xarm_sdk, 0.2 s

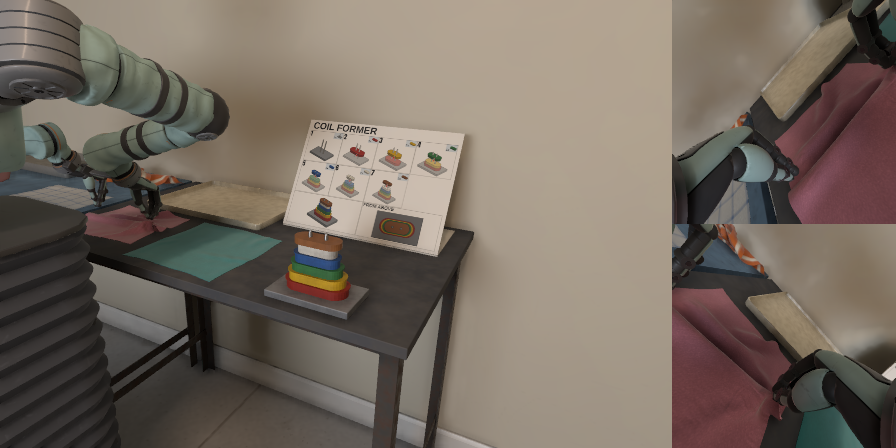R 431 50 41, 1 0 -100, 100 0 1, 0, tips 13 42 103, 18 47 104, 4 42 104. L 428 233 44, 0 0 -100, -100 0 0, 0, tips 9 -40 104, 18 -39 104, 3 -49 106. Base. Camera -290 -825 407, 85 41 -34, 45 -89 3
right.set_servo_cartesian([430.6, 49.8, 41.0, 179.5, 0.0, 90.0])
right.set_gripper_position(0)
right.move_thumb(13.0, 41.8, 102.6)
right.move_index(18.0, 47.2, 104.0)
right.move_middle(3.8, 42.3, 103.7)
left.set_servo_cartesian([427.8, 232.9, 44.0, -179.7, -0.1, -90.0])
left.set_gripper_position(0)
left.move_thumb(8.8, -40.2, 104.1)
left.move_index(18.2, -38.6, 104.3)
left.move_middle(2.9, -48.7, 105.8)
base.move(0.0, 0.0, 0.0)

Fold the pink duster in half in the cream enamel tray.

right.set_servo_cartesian([430.6, 49.9, 37.3, 179.6, -0.1, 90.0])
right.set_gripper_position(93)
right.move_thumb(13.0, 27.5, 104.1)
right.move_index(17.9, 52.1, 104.9)
right.move_middle(3.4, 51.0, 105.2)
left.set_servo_cartesian([424.4, 233.5, 47.8, -179.7, -0.1, -90.0])
left.set_gripper_position(70)
left.move_thumb(11.0, -28.9, 106.9)
left.move_index(19.7, -48.9, 104.4)
left.move_middle(2.9, -49.2, 105.4)
base.move(0.0, 0.1, 0.0)
